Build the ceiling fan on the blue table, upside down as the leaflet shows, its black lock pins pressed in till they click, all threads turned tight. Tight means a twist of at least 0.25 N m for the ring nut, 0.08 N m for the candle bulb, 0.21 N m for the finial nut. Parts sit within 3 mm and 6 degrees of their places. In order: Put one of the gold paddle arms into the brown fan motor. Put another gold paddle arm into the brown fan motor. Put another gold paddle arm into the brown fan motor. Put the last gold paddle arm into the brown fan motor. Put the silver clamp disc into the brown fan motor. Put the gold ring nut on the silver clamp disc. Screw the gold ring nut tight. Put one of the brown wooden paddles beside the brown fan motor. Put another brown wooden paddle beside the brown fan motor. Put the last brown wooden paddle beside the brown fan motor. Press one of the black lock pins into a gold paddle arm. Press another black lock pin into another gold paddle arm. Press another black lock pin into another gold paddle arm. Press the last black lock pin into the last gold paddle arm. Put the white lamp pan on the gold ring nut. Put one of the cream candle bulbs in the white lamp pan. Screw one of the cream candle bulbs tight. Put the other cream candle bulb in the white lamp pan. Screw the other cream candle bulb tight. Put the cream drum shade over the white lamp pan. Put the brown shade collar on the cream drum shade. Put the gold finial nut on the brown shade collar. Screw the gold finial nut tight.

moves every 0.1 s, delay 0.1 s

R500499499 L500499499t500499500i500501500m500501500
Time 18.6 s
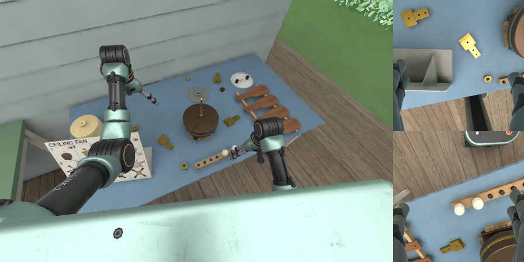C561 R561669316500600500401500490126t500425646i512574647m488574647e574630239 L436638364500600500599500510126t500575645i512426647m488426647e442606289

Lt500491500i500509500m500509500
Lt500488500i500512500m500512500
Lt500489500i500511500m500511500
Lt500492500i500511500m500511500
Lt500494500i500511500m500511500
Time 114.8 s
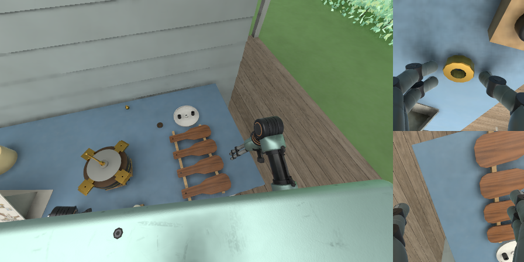C560 R561669316500600500401500490126t500425646i512574647m488574647e574630240 L349726249460591492542511410053t500536645i512465646m488465646e400614207

Lt500496500i500504500m500504500
Lt500488500i500512500m500512500
Lt500488500
Lt500496500i500503500m500503500
Lt500492497i500506498m500505498
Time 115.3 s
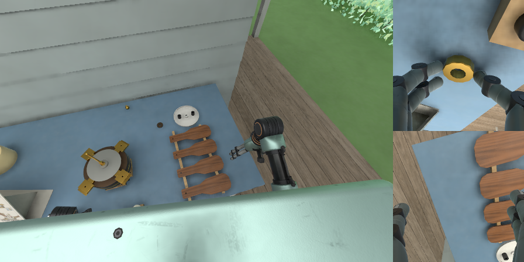C560 R561669316500600500401500490126t500425646i512574647m488574647e574630240 L349726249460591492542511410036t500527646i512473647m488475646e400614206

Lt500479492i500516495m500514496
Lt500469485i500526491m500523492
Li500528490
Lt500470486i500530489m500521492
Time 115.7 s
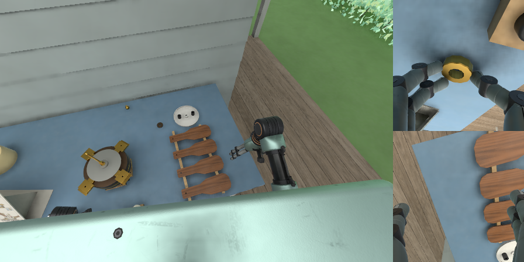C560 R561669316500600500401500490126t500425646i512574647m488574647e574630240 L349726249460591492542511410030t500523644i512472646m488480645e400614206

Lt500476491i500527492m500517494
Lt500481493i500523493m500514495
hold
Lt500480493
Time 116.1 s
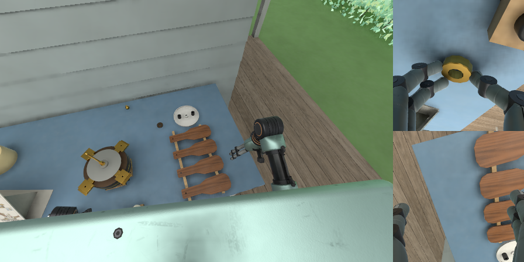C560 R561669316500600500401500490126t500425646i512574647m488574647e574630240 L349726249460591492542511410030t500523644i512472647m488480645e400614206

hold
L500497499
L501493500
L504486500
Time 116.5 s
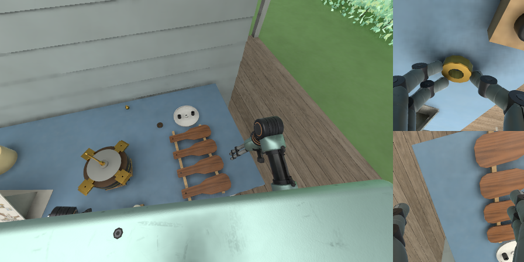C560 R561669316500600500401500490126t500425646i512574647m488574647e574630240 L349725249460591492542511410030t500523644i512472647m488480645e399613206

L507480501
L510474502499500500500
L511469503498500500500t500477491i500526492m500516494
L509462506495500502500t500474489i500528490m500519492
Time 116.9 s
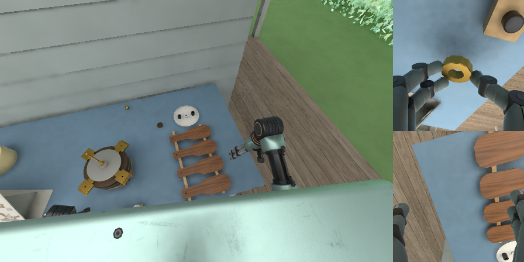C560 R561669316500600500401500490126t500425646i512574647m488574647e574630240 L352716250460591491542510410030t500523644i512472647m488480645e394607200

L506458510492499503500t500471487i500530489m500521491
L502453519491501505500
L498450526491503506500t500472487i500529489
L497451531493504506500t500472488
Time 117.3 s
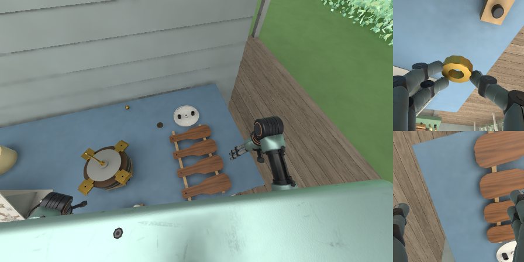C560 R561669316500600500401500490126t500425646i512574647m488574647e574630240 L354697256454587482541502409030t500523644i512473647m488480645e387601202

L499451536495506505500
L503454538497508504500
L507456540499509504500
L511458540502509504500
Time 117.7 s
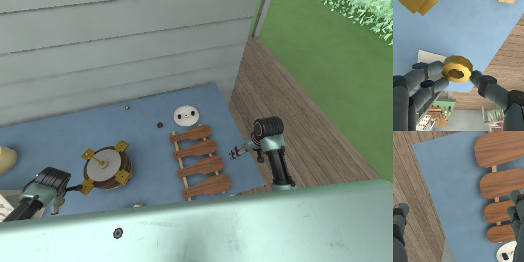C560 R561669316500600500401500490126t500425646i512574647m488574647e575630240 L354676271447582481531499405030t500523644i512473646m488480645e383599209

L515460541504510503500
L517462541506511502500t500473488m500520491
L520463541508512501500
L524465541508513500500
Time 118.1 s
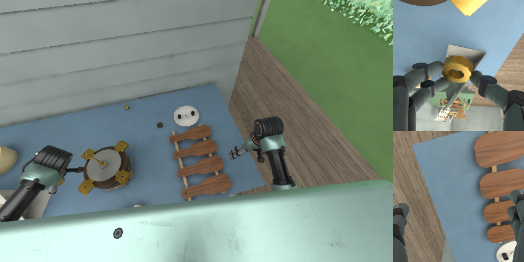C560 R561669316500600500401500490126t500425646i512574647m488574647e574630240 L360659290442581496516507402030t500523644i512473646m488480645e383602215

L528469539507514497500
L533477534503516492500
L536485527498518488500
L533491520497516488500
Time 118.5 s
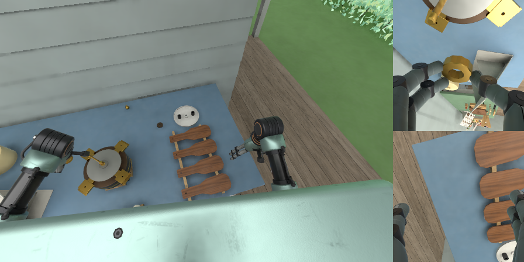C560 R561669316500600500401500490126t500425646i512574647m488574647e574630240 L373648307450586514494513401030t500523644i512473646m488480645e386608223

L524495513497512490500
L513497506498507494500
L504499501
hold
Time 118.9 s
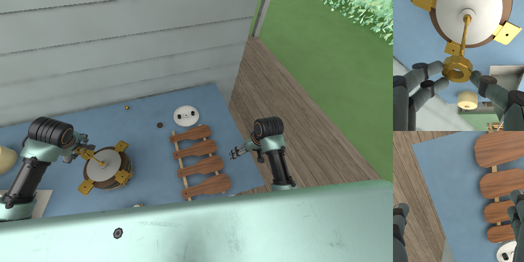C561 R561669316500600500401500490126t500425646i512574647m488574647e574630240 L382647312463591517481510402030t500523644i512473646m488480645e388609226

hold
L501504497503499500500
L501510495504499499500
L501517495503500499500
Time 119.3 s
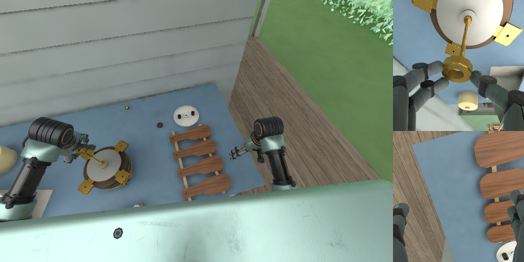C561 R561669316500600500401500490126t500425646i512574647m488574647e574630240 L382648312463591519482513403030t500523644i512473646m488480645e387608223

L501522497502500500500t500474489m500521490
L502526498
L501527499
L501527499
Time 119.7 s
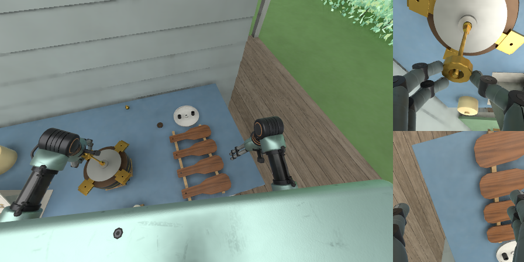C560 R561669316500600500401500490126t500425646i512574647m488574647e575630240 L382659311464591521482515403030t500523644i512473646m488480645e394614220

L501527499
L501527499
L501527499
L501524499
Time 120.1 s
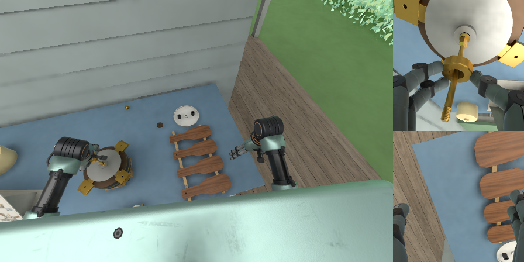C561 R561669316500600500401500490126t500425646i512574647m488574647e574630240 L382670311464591521482515403030t500523644i512473646m488480645e400618219

L501520499
L501511499
hold
L500499499
